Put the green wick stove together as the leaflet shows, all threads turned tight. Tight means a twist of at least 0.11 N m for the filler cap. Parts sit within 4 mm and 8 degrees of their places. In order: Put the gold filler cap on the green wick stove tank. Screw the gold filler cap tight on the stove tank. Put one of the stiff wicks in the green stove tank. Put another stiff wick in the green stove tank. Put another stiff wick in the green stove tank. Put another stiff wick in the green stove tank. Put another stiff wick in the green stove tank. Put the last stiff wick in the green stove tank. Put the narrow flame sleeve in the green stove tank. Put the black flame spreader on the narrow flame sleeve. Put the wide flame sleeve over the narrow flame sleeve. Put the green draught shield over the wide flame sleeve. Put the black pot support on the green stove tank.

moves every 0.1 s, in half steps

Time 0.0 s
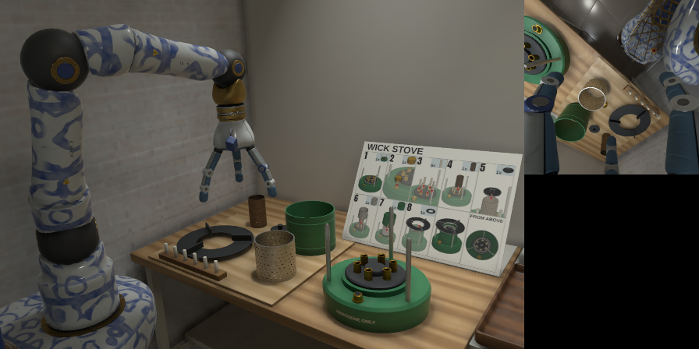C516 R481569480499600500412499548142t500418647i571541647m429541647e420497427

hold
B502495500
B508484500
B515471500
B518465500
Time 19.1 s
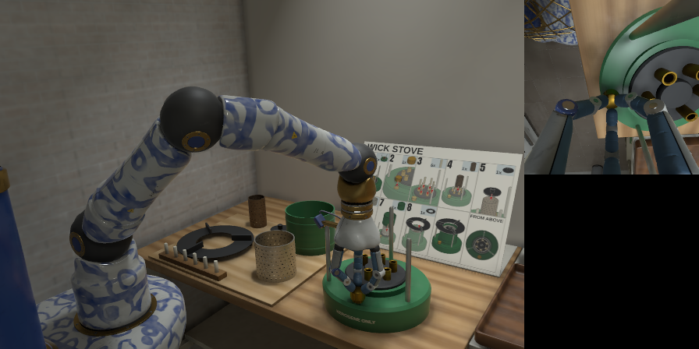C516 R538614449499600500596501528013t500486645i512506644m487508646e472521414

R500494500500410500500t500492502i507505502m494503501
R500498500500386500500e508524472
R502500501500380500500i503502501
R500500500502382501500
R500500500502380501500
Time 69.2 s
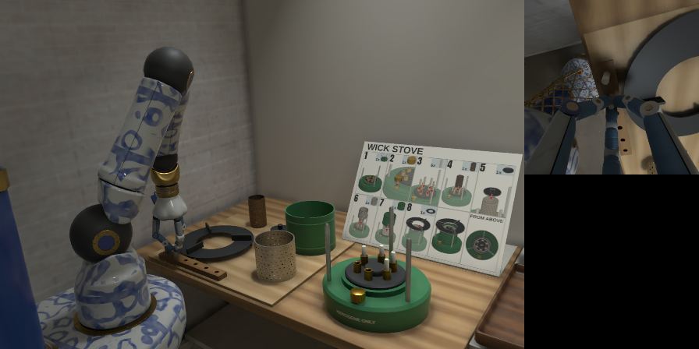C516 R430622529499600499599501513004t500489646i509505646m492504646e453505473

R527458487500504500500
R550452472500506500500
R575442460500514500500i485492491m515492491
R592432449498522499500
R601430444498526499500
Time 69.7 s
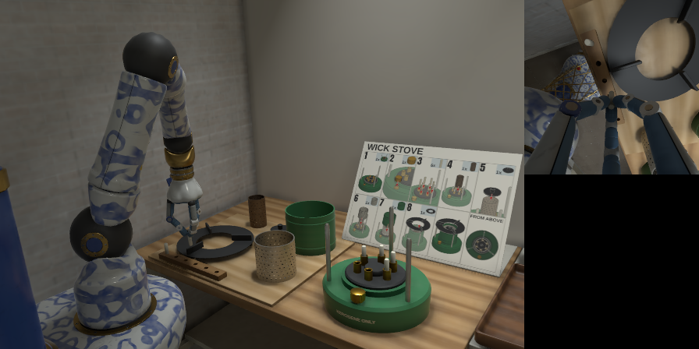C516 R445608521499600500600501503004t500489645i509505646m492504646e448498455

R604436443498526499500
R607442441498526499500
R610448440498526499500
R611454438498526499500
R614458437498526499500e512506463
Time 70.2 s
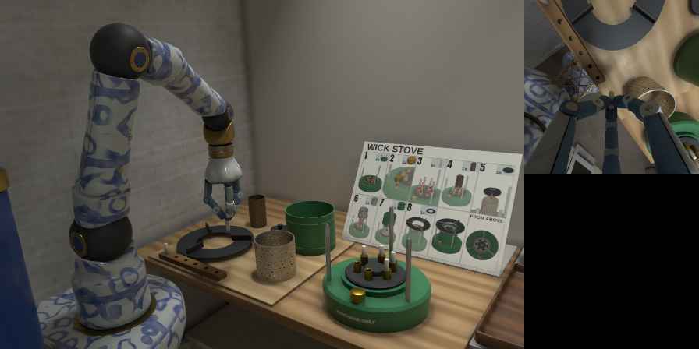C516 R470595508499600500598501482004t500489645i509505646m492504646e441495441

R616462436499528497500e524510467
R616464436499528497500
R616466436498526499500
R616466436498526499500
R615468438499526497500
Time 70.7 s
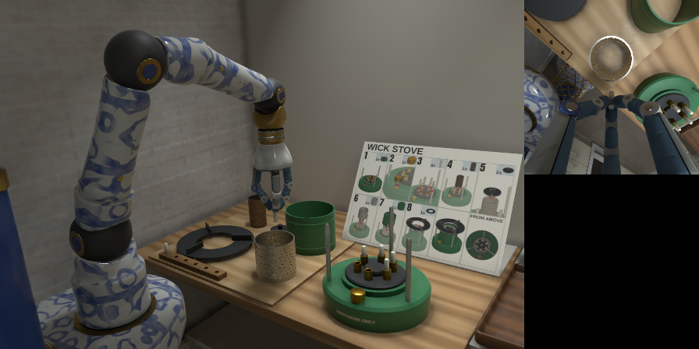C516 R500585492498600500591502459004t500489645i509505646m492504646e450500433

R615468438499526497500
R613472439498526499500
R606478442498526499500
R594494449496522498500
R578512457497518496500
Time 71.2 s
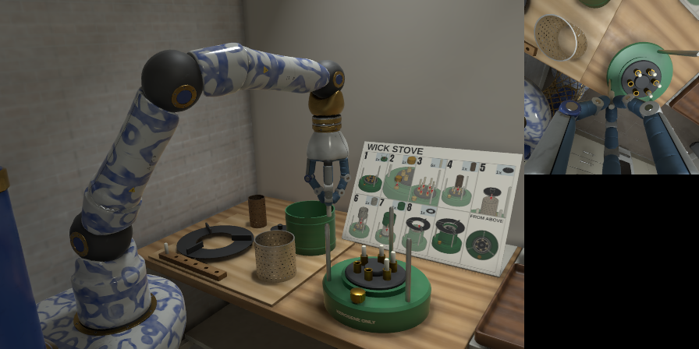C516 R531577475498600501578502438004t500489645i509505646m492504646e465509429

R562536467499516497500
R547554475498516499500
R530568486498514499500
R517572493499512497500
R506554497501508498500
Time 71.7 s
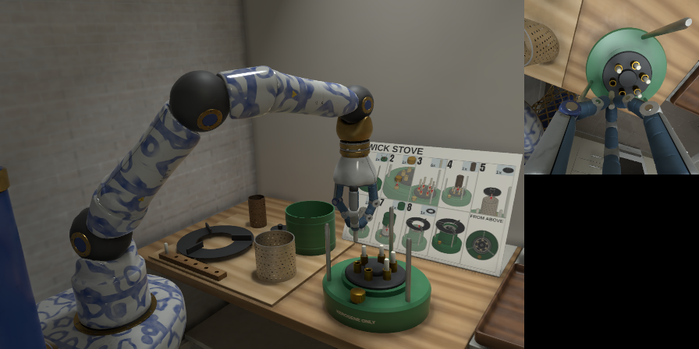C516 R542591470499600500569501428004t500489645i509505646m492504646e474516427

R503532499
R499516502
R499506502
hold
Ri486491490
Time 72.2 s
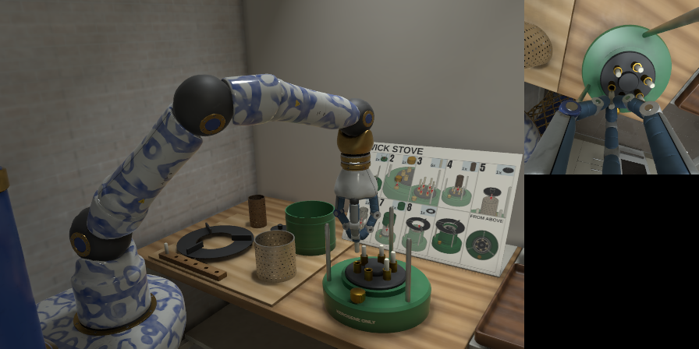C516 R542596470499600501568501427004t500489645i509505646m492504646e475518427

hold
hold
R499510497
R498522495503500499500
R500526496
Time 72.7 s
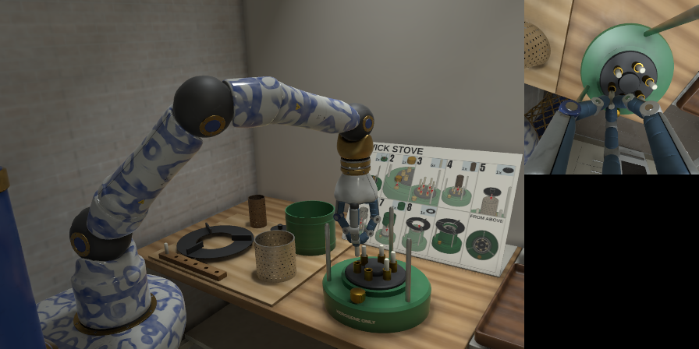C516 R542599469500600502568501427004t500489645i509505645m493504646e475518426

R501524498503500499500
R500524500
R498524499
R500522500
R499522502t500508496i489493494m511493493
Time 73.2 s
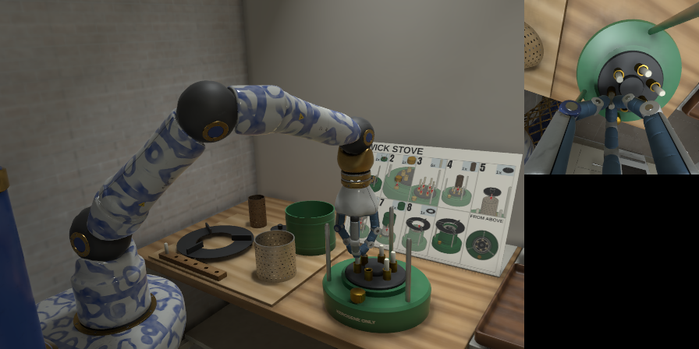C516 R542605469500600502568502427004t500489645i509505645m493504646e477520424

R500516500t500503499i496498498m504498498
R500510500t500499500i501500500m500501500
Rt500499500i501501500m499501500
Rt500498499i501501499m499501499
Rt500498499i501501499m498501499
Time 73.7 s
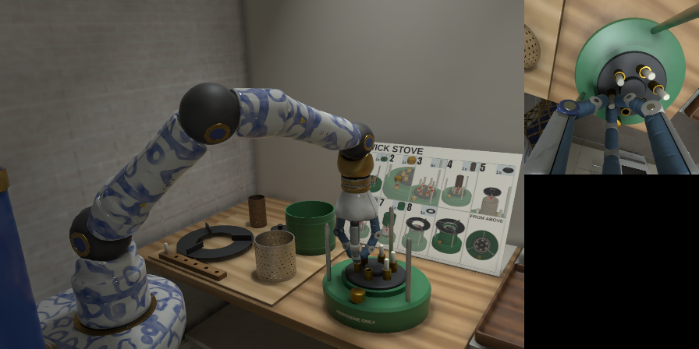C516 R542607469500600502568502427009t500486645i511506646m491505646e477521424

Rt500495500i505503500m494503500
Rt500495501m493504501
R500488500
R500464500i502501501
R500438500
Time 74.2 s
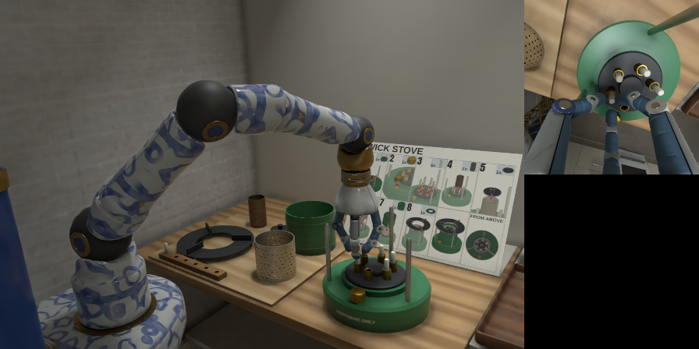C516 R542604469500600502568502427021t500481646i516509646m484509647e476520424

R496418503m499501500
R488414505
R476426512
R465442520e465466516
R450458528
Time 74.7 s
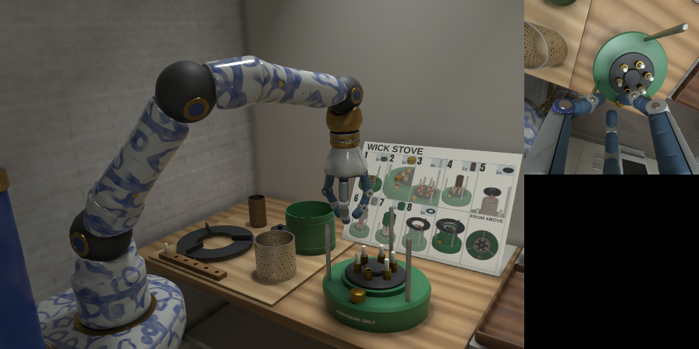C516 R538585471500600502568501427022t500481646i517509647m483510647e469512427

R435472538
R422486545
R410502552
R397516559
R392524561
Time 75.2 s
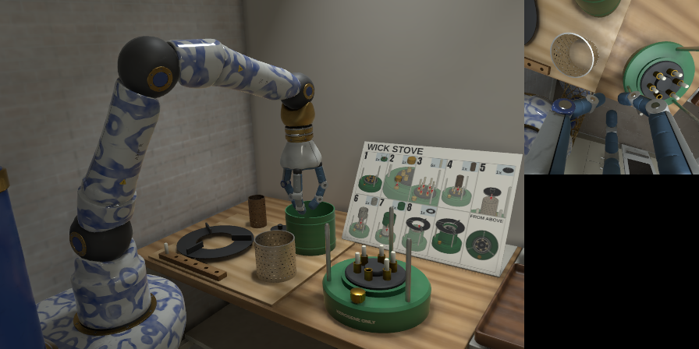C516 R513583485501600502568501427022t500481646i517509647m483510647e454502432

R391528563
R390530565e442474542
R390530565501500503500e444478543
R390530565e449482541
R391530563e455486540
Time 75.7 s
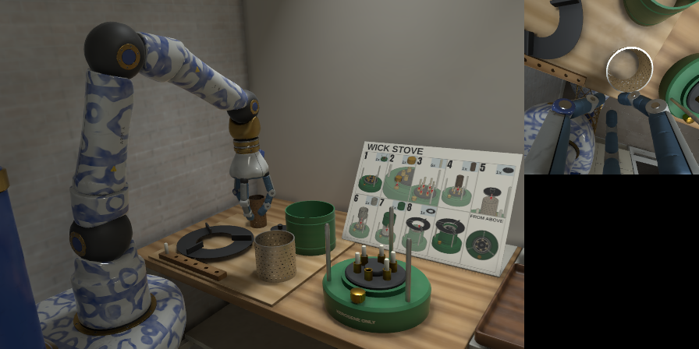C516 R484591501500600501568501427022t500481646i517509647m483510647e439495442

R391532563e463490537
R390532565e477496531
R389532566501498503500e498502526
R389530566
R389532566501500503500
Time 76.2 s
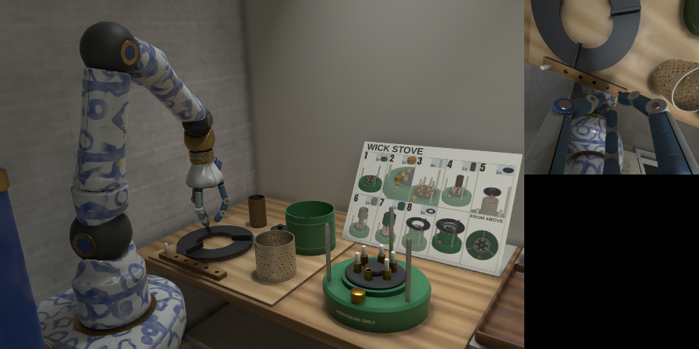C516 R454600517500600500568500427022t500481646i517509647m483510647e434494451

R389534566
R392538566
R393544564
R403546558
R422542545499500502500
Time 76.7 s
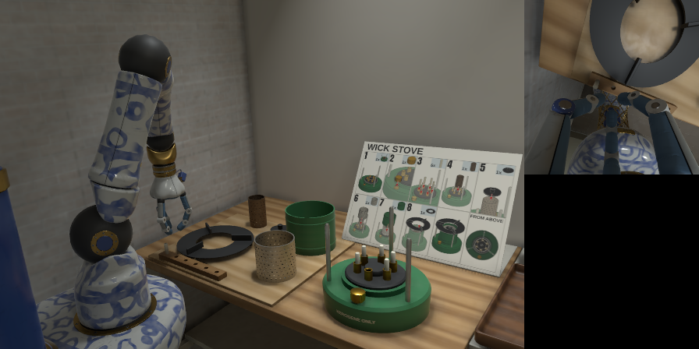C516 R427611533500600500568500427022t500481646i517509647m483510647e444499467

R446534531
R475526514
R494518503
R500510500
hold
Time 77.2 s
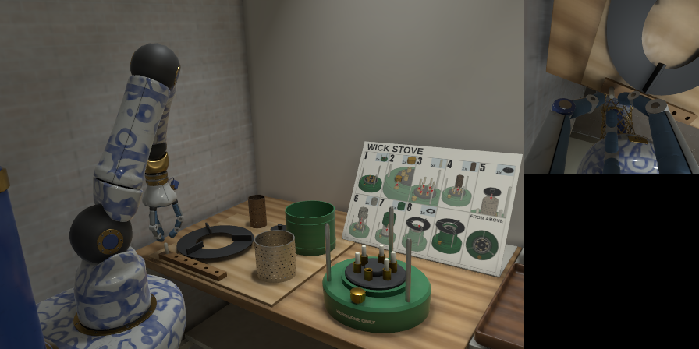C516 R422616536499600499568500427022t500481646i517509647m483510647e446503476

hold
hold
R500516500
R500534500t500502500i497499500m503498500
R500538500t500504500i495498500m505497500
R500530500t500504500i495498500
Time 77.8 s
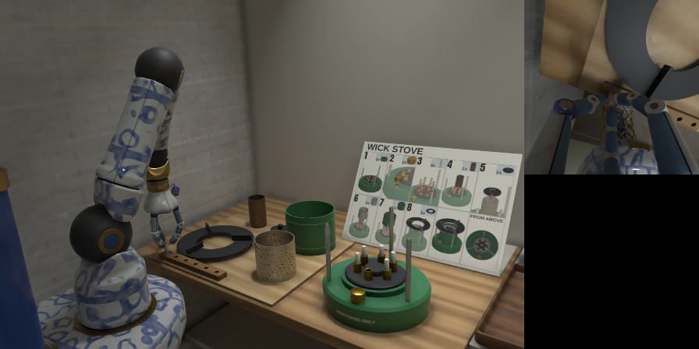C516 R423622536499600499568500427018t500483646i515509647m485509647e448505480

R498516499t500504501i495497500m505497500
Rt500504501i495497500m505497500
Rt500505500i495497500m505497500
Rt500506500i495497500m505497500
R503496499t500504498i496497497m505497497
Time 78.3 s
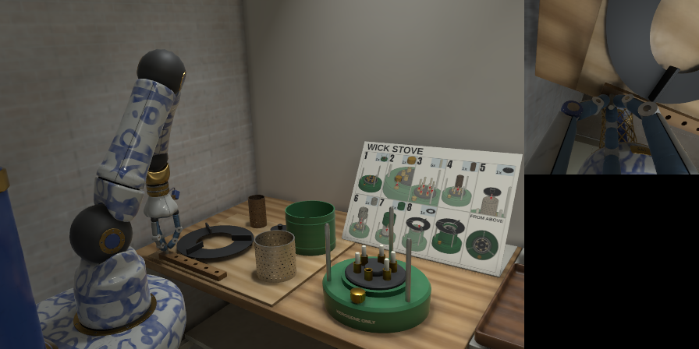C516 R422624536499600499568500427006t500488648i509506648m490506648e448506481

R503482499t500508495i490493493m511494493
R506464497t500513492i484490488m516490488
R520442488500498500500i483490488m517490488
R536426478500496500500i484491489m516491489
R552414469500494500500t500513493
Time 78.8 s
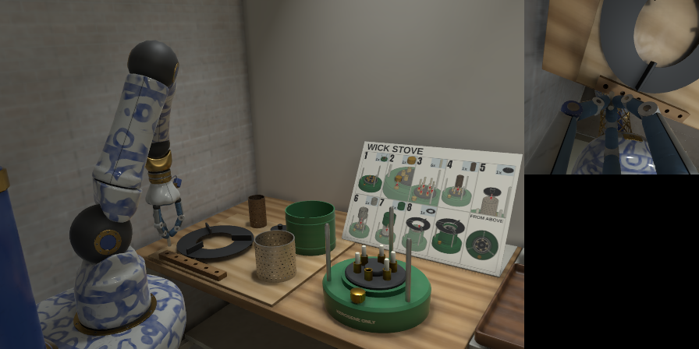C516 R426612533499600500569500428004t500489647i508505646m492505646e446501471

R565408462500492500500
R579412453500492500500e415462416
R588422444498490499500e352466450
R596436437496490498500e332484494
R602444433496490498500e385500513
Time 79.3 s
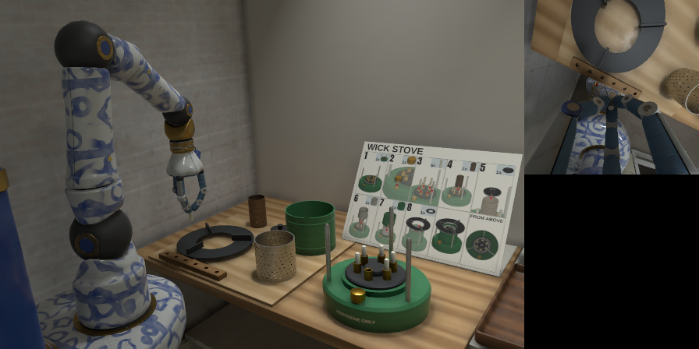C516 R445593522499600501574501433004t500489647i508505646m492505646e417492455

R610450431500490500500e458502503
R615458427498490499500e509498496
R615466427498490499500
R616468427498490499500
R617470426498490499500
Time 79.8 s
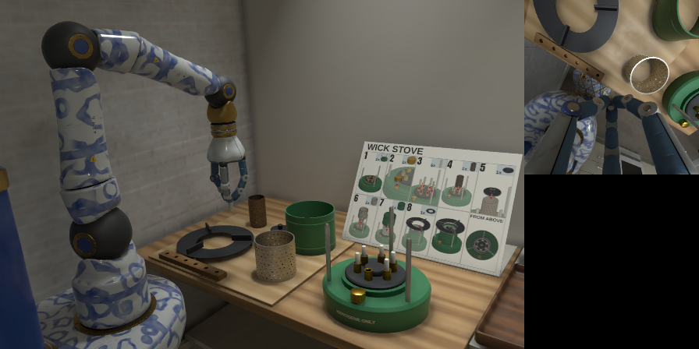C516 R476581503499600501581502441004t500489647i508505646m492505646e418492454

R618470424498490499500
R617470426498490499500
R619470427499490497500
R613472430499490497500e589520445
R609474433496490498500
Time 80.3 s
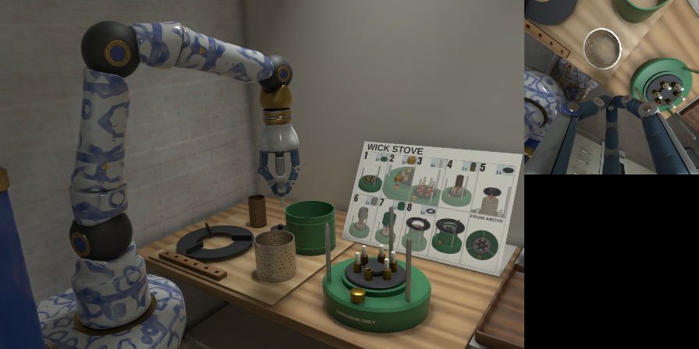C516 R507573485499600501586502449004t500489647i508505646m492505646e439495443

R600488437498492499500
R589504445499492497500
R584524447499492497500
R582540450499492497500e574546462
R580562454498492499500
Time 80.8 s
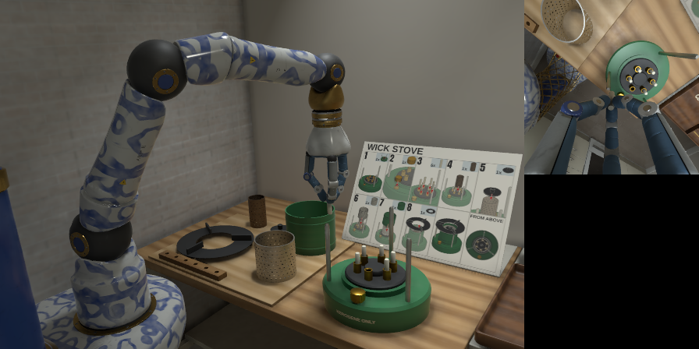C516 R531575470499600501590501456004t500489647i508505646m492505646e460505432

R576576454498492499500
R563582461499492497500
R551578470499492497500e550552469
R531558484
R514536494
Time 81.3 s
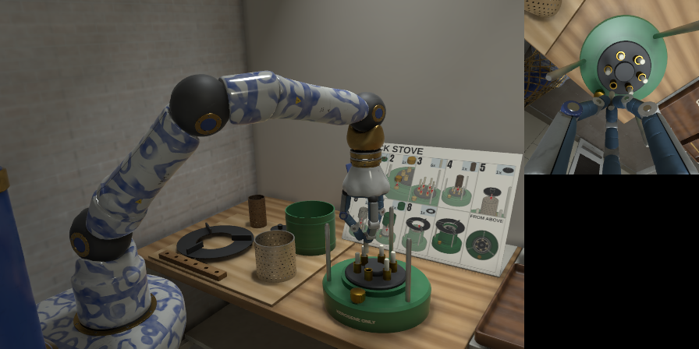C516 R546594461499600500592501461004t500489647i508505646m492505646e475518425

R503516499
R498508499
hold
hold
hold
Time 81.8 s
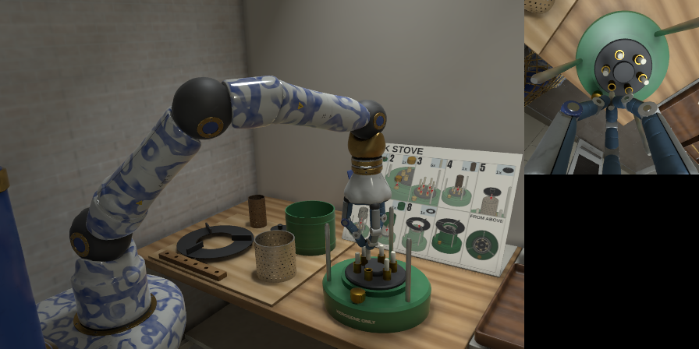C516 R546596461500600500592500461004t500489647i508505646m492505646e475518424

R502514501501500503500
R503526499503500504500i484492490m515490489
R503530499502500505500
R500526500502500505500
R499524502
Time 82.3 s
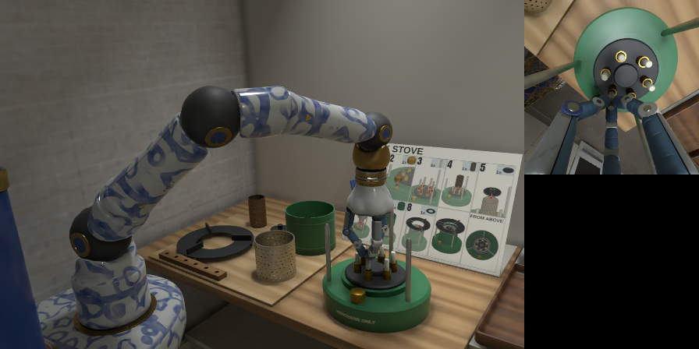C516 R546602461496600501592504461004t500489646i508505646m491505646e478522424

R500522500
R498522499
R500522500t500510495i488493493m512493493
R500516500t500503499i496498498m504497498
R500510500t500499500i501500500m499500500
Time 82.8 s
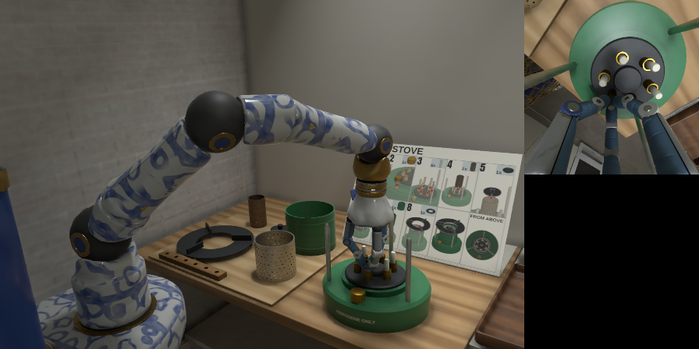C516 R546607461496600501592504461005t500488647i509506647m491505647e479524423

Rt500499500i501501500m499500500
Rt500498500i501501500m499501500
Rt500498500i502501500m498501500
Rt500494499i506503499m495503499
Rt500494500i507503500m494504500
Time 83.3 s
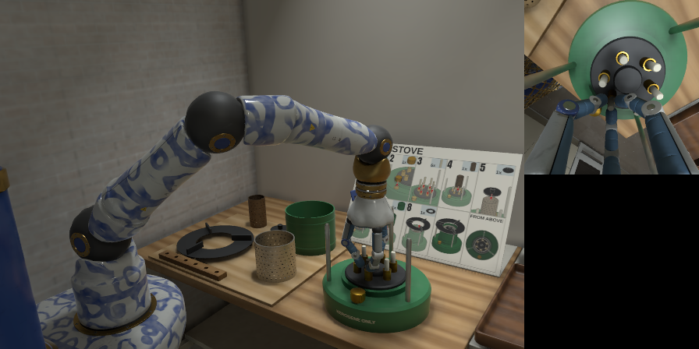C516 R546608461496600501592504461015t500483646i513508646m487507646e480524423

R500488500t500496500
R500462500
R499438502
R498418504
R494414511t500495500i504502500m496502500
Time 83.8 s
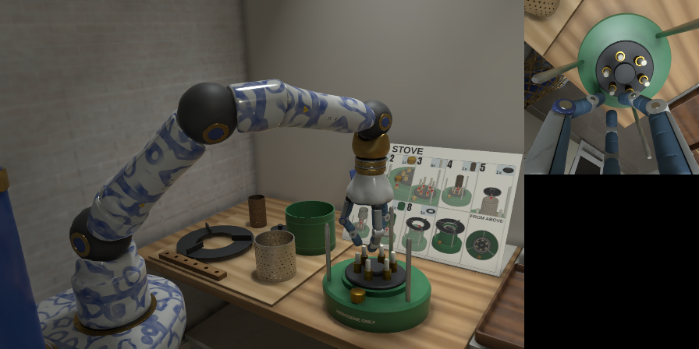C516 R546596461496600501592504461022t500481647i517510647m483510647e477521424

R488424523t500490500i509505500m491505500
R482436538500500500500t500485500i513508500m487507500
R477450553t500483500i515509500m485509500
R470464568t500486500i513508500m487508500
R463480580
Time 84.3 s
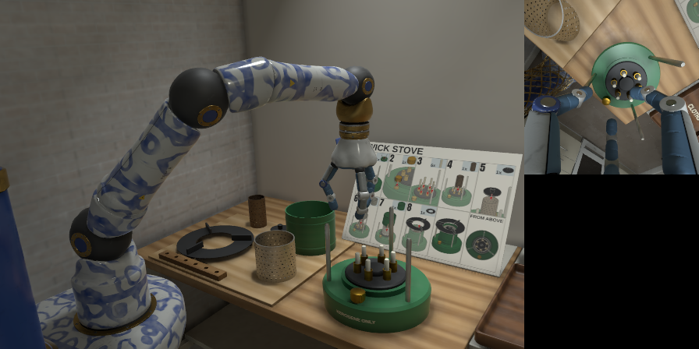C516 R541581472496600501592504461061t500460647i533519647m467519647e473515430

R456490594500500500500e490480542
R451502608e491484547
R447510612
R446516616501500498500
R446516616
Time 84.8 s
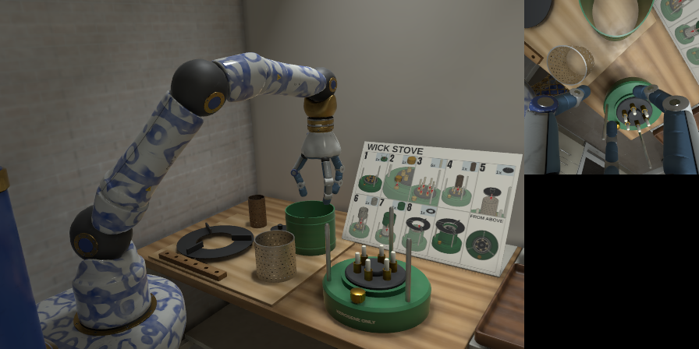C516 R528581500497600501592503461070t500457647i537522647m463522647e472512442

R445518615
R446518614
R446518614
R446518616
R446518616501500498500
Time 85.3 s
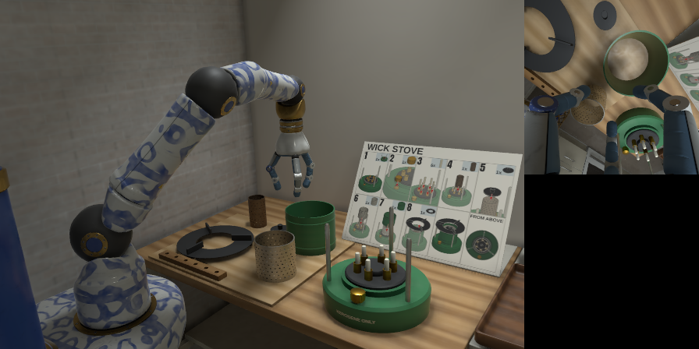C516 R512587533497600500592503461070t500457647i537522647m463522647e475516459

R444520617
R444520617e506540584
R446520616e504550588
R446522616501500498500e500560590
R445526615e491564596
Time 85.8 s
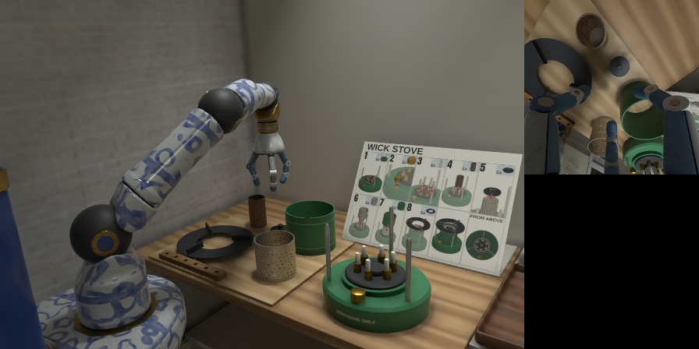C516 R497592564498600500592501461070t500457647i537522647m463522647e476528483

R447534612e480570600
R453538600e470568593
R463538580501500498500
R474532554
R490524524
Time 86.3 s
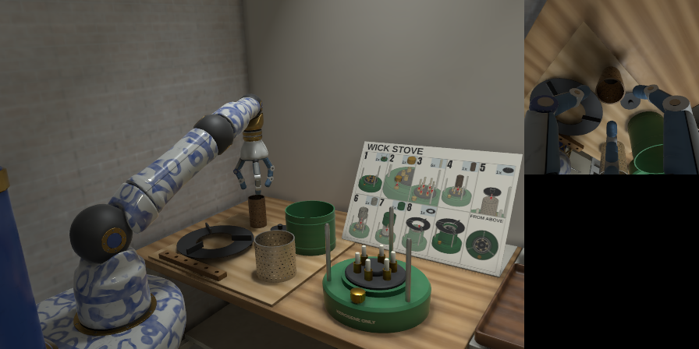C516 R486601585499600499592501461070t500457647i537522647m463522647e468544505

R499516506
R503510499
R500504500
hold
hold
hold
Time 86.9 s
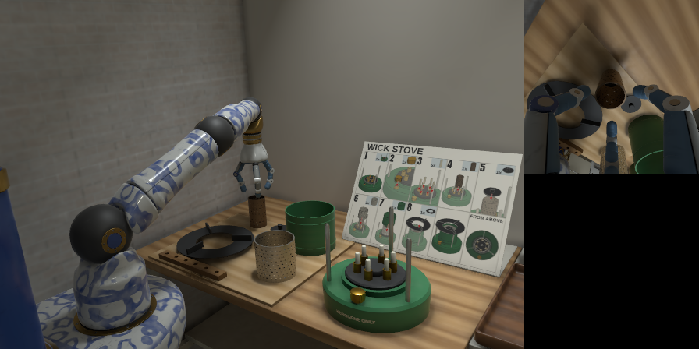C516 R486603585499600500592501461070t500457647i537522647m463522647e468545506

R498522499t500505500i496497500m504497500
R496542498
R498548499t500506500i496497500m505497500
R500538500t500506500i495498500m505497500
R500520500t500506500i495498500m505497500
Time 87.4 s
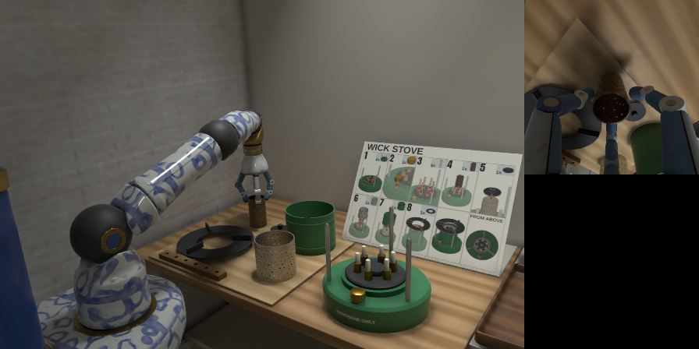C516 R486613585499600500592501461056t500465647i532518647m469518647e470547505

Rt500506500i495498500m505497500
Rt500503500i495497500m505497500
R500500500t500502499i498499499m502499499
R501498498t500508498i492495497m509494497
R505484491t500514495i484491494m516490493
R509466482t500517494i480488492m521488491
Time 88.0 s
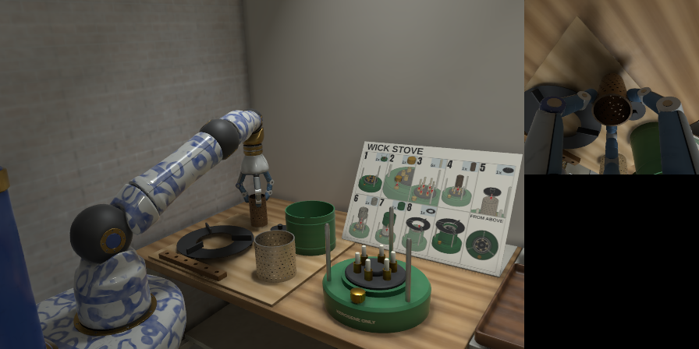C516 R487611584499600500592501461049t500468647i528517646m472517646e471547504

R523442460
R534422439
R541406425
R544402419500500500500m519487492
R544406419
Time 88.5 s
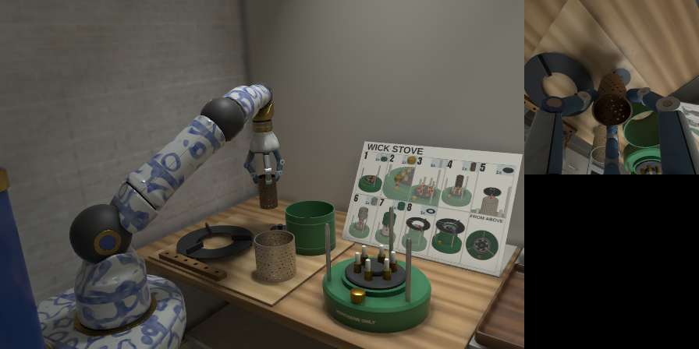C516 R496589567500600501592501461048t500468646i528516646m472517646e476533489

R544414419
R546426416
R549438410
R556452401
R561464392
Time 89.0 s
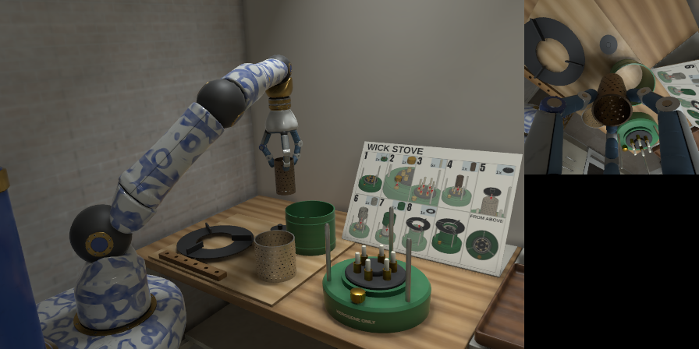C516 R510573543500600501592501461048t500468646i528516646m472517646e478523471

R564476385
R562486384
R565496383
R566504381
R566506381
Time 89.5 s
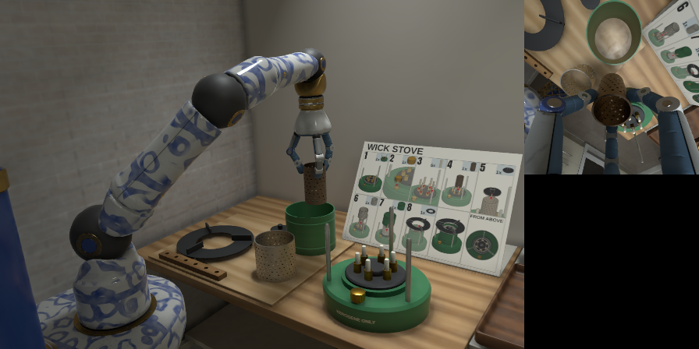C516 R525571515499600501592501461048t500468646i528516646m472517646e479519449

R563506382
R563508382
R563512382
R564520385
R562528388
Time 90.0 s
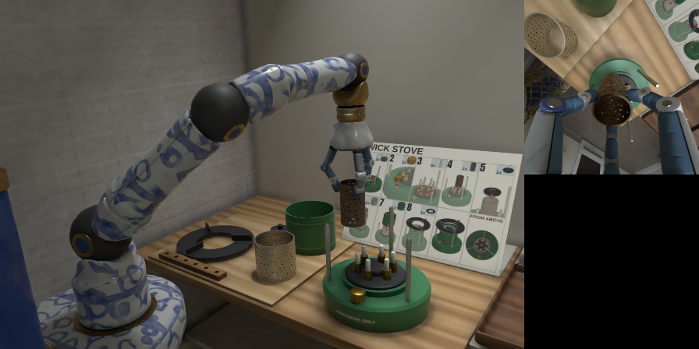C516 R543574484499600501592501461048t500468646i528516646m472517646e480522433

R551534405
R537534429
R520528461
R509522487
R503512499
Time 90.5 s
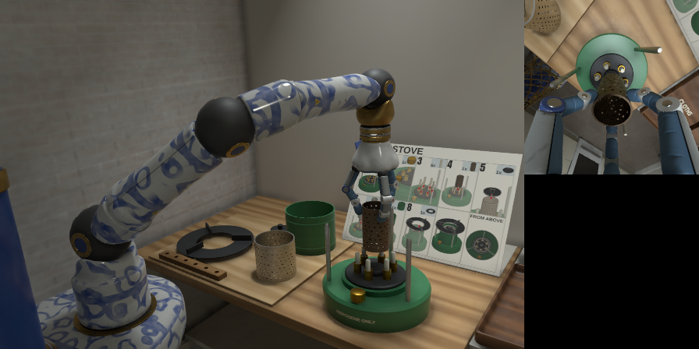C516 R552583469499600501592501461048t500468646i528516646m472517646e483527426

R499504502i481490493m519487492
hold
hold
R500500500
hold
R500502500
